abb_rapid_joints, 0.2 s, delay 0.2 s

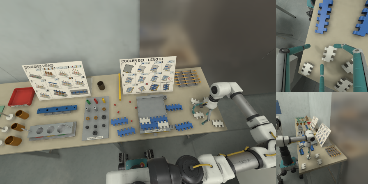R joints 76 90 -80 96 -87 96 -161, 347 -506 50, -22 5 -97, 95 -21 -23, 97, tips 0 -55 200, 47 27 199, -48 27 199. Torso joints 366. Base. Head -6 60. Camera 66 -19 994, 49 -4 -87, -10 -99 -1
MoveAbsJ [76.0,89.8,-80.4,96.1,-86.9,96.3,-161.1], vmax, fine, tool0;
g_MoveTo 96.9;
Set_thumb [0.0,-54.9,199.6];
Set_index [47.3,27.4,199.2];
Set_middle [-47.7,27.3,199.3];
Set_torso [366.0];
Set_base [0.0,0.0,0.0];
Set_head [-5.7,60.2];

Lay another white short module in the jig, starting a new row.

MoveAbsJ [73.5,89.3,-82.0,95.6,-87.4,92.2,-161.4], vmax, fine, tool0;
g_MoveTo 97.5;
Set_thumb [0.0,-54.6,199.5];
Set_index [47.6,27.6,199.2];
Set_middle [-48.0,27.4,199.3];
Set_base [0.0,-0.1,0.0];
